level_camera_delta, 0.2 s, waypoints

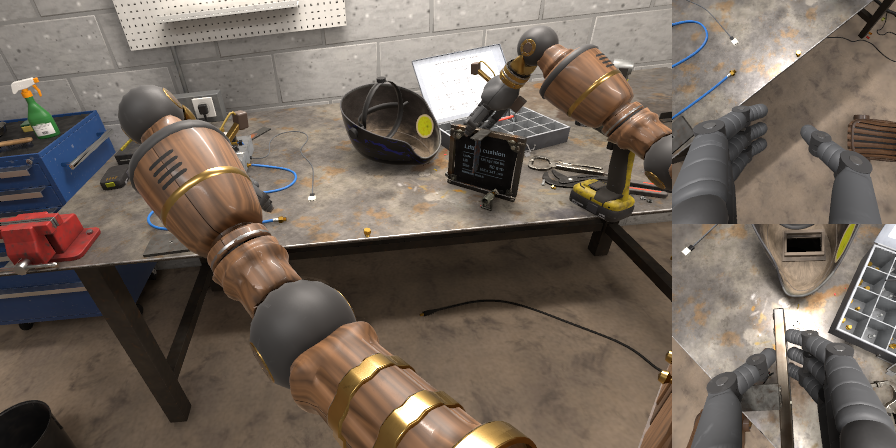R 303 423 971, -38 86 34, 67 0 74, 11, tips 0 -18 145, 23 10 147, 0 12 147, -23 6 147. L -180 357 605, 31 84 45, 74 8 -67, 38, tips 0 29 145, 23 -27 147, 0 -27 147, -23 -27 147. Camera 596, -6 57 82, 99 10 0

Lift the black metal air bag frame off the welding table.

R500500500500499500489t500522490i500487495m500488495r500491495 L500500500500500500500t500500500i500500499m500500499r500500499
